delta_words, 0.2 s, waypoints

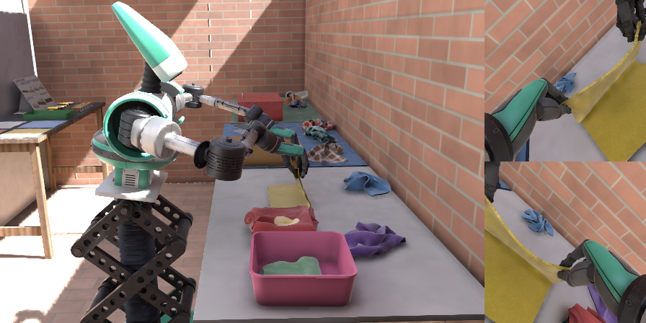R 183 472 1550, 29 95 7, 93 -30 21, 0, tips 16 37 125, 22 50 126, 9 52 127, -13 47 121, -28 49 109. L 181 476 1783, 28 96 -9, -91 29 30, 0, tips 14 -44 125, 22 -54 127, 3 -48 125, -12 -47 122, -28 -49 109. Base. Camera 600, -1 27 96, 100 2 0

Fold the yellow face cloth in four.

R left 16 down 15 near 2 cw 3 tipright 2t504542477i497476488m496487492r500500500l500501500 L left 17 down 15 tipnear 1 tipright 1t506460478i496527487m502511494r500500500l500500500 B500500500
